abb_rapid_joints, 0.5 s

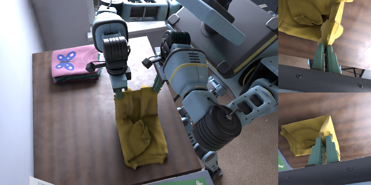R joints 136 14 -83 86 -78 100 89, 513 -20 187, 0 1 -100, -26 -97 -1, 8. L joints 138 19 -77 124 96 -97 91, 380 20 188, 25 -6 -97, -26 -97 0, 4. Torso joints 302. Base. Camera 779 606 985, -32 -57 -76, -88 48 0
T_ROB_R: MoveAbsJ [136.0,13.9,-82.5,86.1,-78.4,100.5,89.3], vmax, fine, tool0;
T_ROB_R: g_MoveTo 8.1;
T_ROB_L: MoveAbsJ [138.3,18.7,-77.2,123.7,96.0,-97.2,90.8], vmax, fine, tool0;
T_ROB_L: g_MoveTo 4.3;
Set_torso [302.4];
Set_base [0.0,0.0,0.0];

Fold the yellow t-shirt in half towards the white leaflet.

T_ROB_R: MoveAbsJ [134.0,3.0,-83.4,73.7,-81.6,96.2,87.2], vmax, fine, tool0;
T_ROB_R: g_MoveTo 7.9;
T_ROB_L: MoveAbsJ [133.9,32.6,-77.1,130.2,93.4,-97.0,82.8], vmax, fine, tool0;
T_ROB_L: g_MoveTo 0.0;
